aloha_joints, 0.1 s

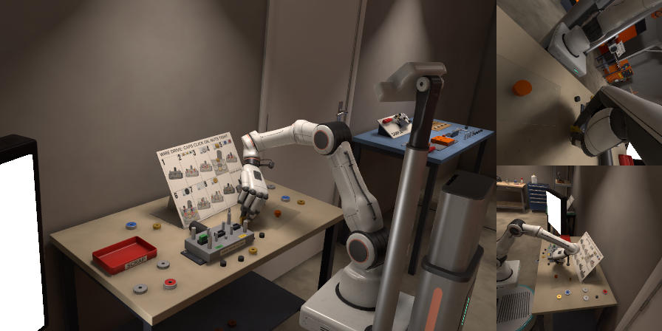R joints 15 29 84 -18 125 138, 559 -29 35, 19 34 -92, -88 47 -1, 0, tips 22 51 176, 23 80 178, 9 61 101, -14 57 90, -30 55 81. Torso joints 355. Base. Camera -326 1218 794, 55 -77 -34, -80 -60 6
[0.270, 0.512, 1.470, -0.313, 2.174, 2.405, 0.00, 0.022, 0.051, 0.176, 0.023, 0.080, 0.178, 0.009, 0.061, 0.101, -0.014, 0.057, 0.090, -0.030, 0.055, 0.081, 0.355, 0.000, 0.000, 0.000]

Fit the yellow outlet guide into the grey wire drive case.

[0.233, 0.554, 1.378, -0.502, 2.344, 2.197, 0.00, 0.022, 0.061, 0.173, 0.024, 0.072, 0.175, 0.009, 0.061, 0.096, -0.014, 0.057, 0.086, -0.029, 0.056, 0.077, 0.355, 0.000, 0.000, 0.000]
